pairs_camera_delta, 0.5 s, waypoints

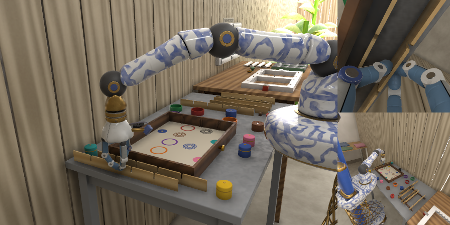R -148 160 860, 1 94 33, -48 30 -83, 0, tips 0 -9 146, 4 4 146, -6 5 145. Base. Camera 458, -2 -95 -32

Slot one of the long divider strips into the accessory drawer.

position x=+2 y=-42 z=-11 rotation rx=+0.0 ry=+1.4 rz=+0.5 grip=+22 thumb thumb_x=+0 thumb_y=+23 thumb_z=-14 index index_x=-24 index_y=-17 index_z=-22 middle middle_x=+24 middle_y=-15 middle_z=-20 | base forward=+0 left=+0 turn_left=+0.0
